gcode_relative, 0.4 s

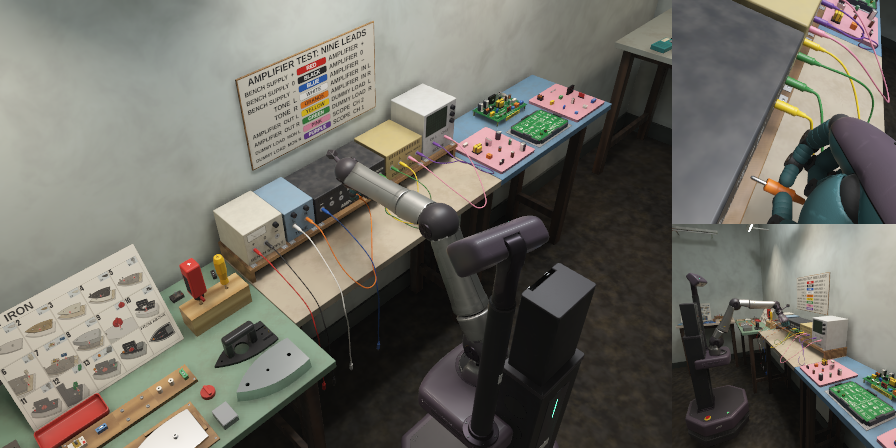R 667 -114 905, 30 6 -95, -3 -100 -7, 0, tips 17 35 106, 19 55 108, 7 45 63, -10 43 56, -22 42 51. Base. Camera -484 883 2113, 60 -46 -65, -65 -75 -6

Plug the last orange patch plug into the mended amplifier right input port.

G91 G1 X3.1 Y-0.2 Z-0.8
